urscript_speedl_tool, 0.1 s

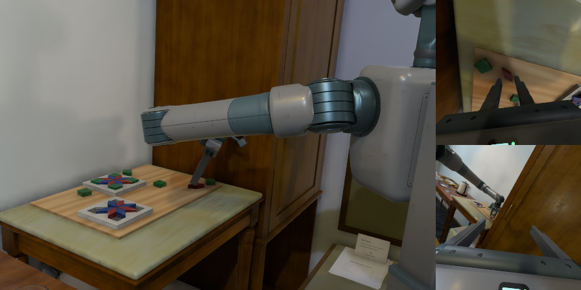R 616 205 1444, -100 7 4, 1 -37 93, 128. L -49 466 1371, -40 92 3, -9 0 -100, 37. Base. Camera 509, 2 24 97, 100 -6 0

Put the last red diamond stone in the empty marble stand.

speedl(in_tool([0.000, 0.000, 0.000, 0.00, 0.00, 0.00]), a=5) # right
rq_move(0) # right
speedl(in_tool([0.000, 0.000, 0.000, 0.00, 0.00, 0.00]), a=5) # left
rq_move(182) # left
set_base([0.000, 0.000, 0.00])
